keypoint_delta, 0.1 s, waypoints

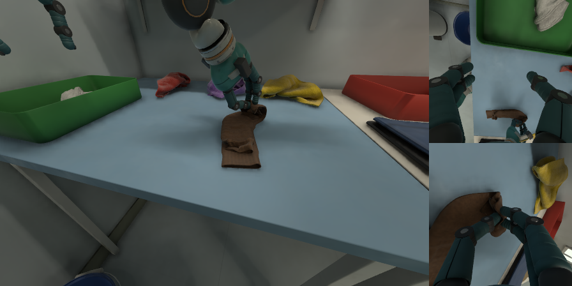R 88 125 361, 52 74 42, 58 -67 46, 0, tips 0 -9 146, 12 7 148, -12 7 147. L -300 0 293, -1 100 1, 17 -1 99, 90, tips 0 54 145, 12 -53 147, -12 -53 147. Base. Head -20 35. Camera 175, 0 58 81, 100 0 0

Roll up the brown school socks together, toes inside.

R488512491508490509506488508t500508497i500492496m500493497 L500500501500500504499500495t500500500i500500500m500500500 B500500500 E504499
